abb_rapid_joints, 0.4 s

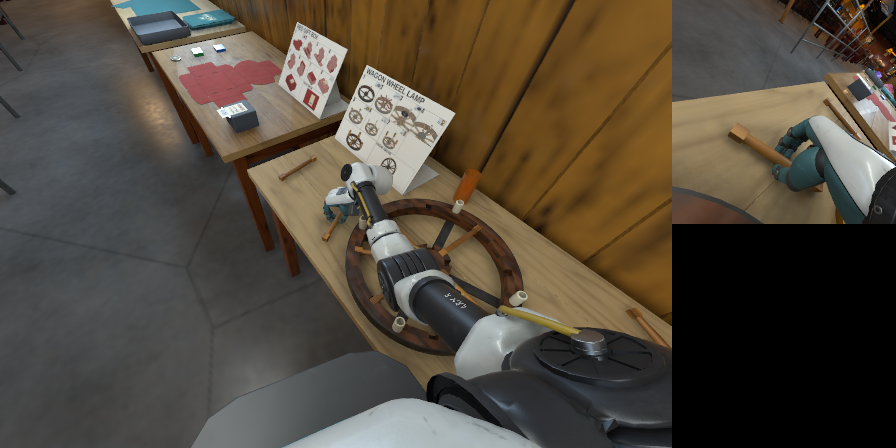R joints 38 8 55 36 -69 -54, 601 -224 815, 0 0 -100, 70 71 0, 14, tips 15 32 124, 24 61 125, 6 61 125, -10 40 64, -21 39 58. Torso joints 407. Base. Camera 68 -29 1503, 58 -21 -78, -34 -94 0
MoveAbsJ [38.2,7.8,54.6,35.7,-69.5,-54.5], vmax, fine, tool0;
g_MoveTo 13.7;
Set_thumb [15.0,32.1,124.3];
Set_index [23.6,61.0,125.5];
Set_middle [6.1,60.7,125.3];
Set_ring [-9.8,40.1,63.8];
Set_little [-21.3,39.5,57.6];
Set_torso [406.6];
Set_base [0.0,0.0,0.0];

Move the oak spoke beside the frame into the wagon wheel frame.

MoveAbsJ [37.9,8.5,66.4,34.5,-79.6,-48.8], vmax, fine, tool0;
g_MoveTo 0.0;
Set_thumb [15.8,42.3,121.7];
Set_index [22.6,55.9,123.6];
Set_middle [6.1,54.8,123.4];
Set_ring [-9.7,40.0,59.4];
Set_little [-20.7,39.5,54.2];
